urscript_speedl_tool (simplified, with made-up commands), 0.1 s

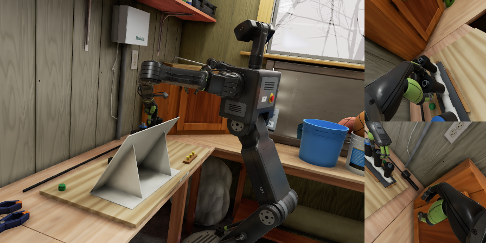R 92 253 1869, 0 100 0, -100 0 8, 35, tips 15 22 124, 24 72 126, 6 72 126, -10 40 66, -22 39 60. L -126 404 1579, -2 100 -1, -24 -1 -97, 45, tips 15 -17 125, 23 -78 125, 6 -77 125, -10 -43 56, -22 -42 50. Base. Camera 584, 3 24 97, 99 -12 0

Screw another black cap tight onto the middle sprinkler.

right: speedl(in_tool([0.000, 0.000, 0.000, 0.00, 0.00, 0.00]), a=5)
right: rq_move(164)
right: set_thumb([0.000, 0.000, 0.000])
right: set_index([0.000, 0.000, 0.000])
right: set_middle([0.000, 0.000, 0.000])
right: set_ring([0.000, 0.000, 0.000])
right: set_little([0.000, 0.000, 0.000])
left: speedl(in_tool([0.005, -0.008, 0.000, 0.02, -0.02, 1.51]), a=5)
left: rq_move(175)
left: set_thumb([0.000, 0.000, 0.000])
left: set_index([0.000, 0.000, 0.000])
left: set_middle([0.000, 0.000, 0.000])
left: set_ring([0.000, 0.000, 0.000])
left: set_little([0.000, 0.000, 0.000])
set_base([0.000, 0.000, 0.00])
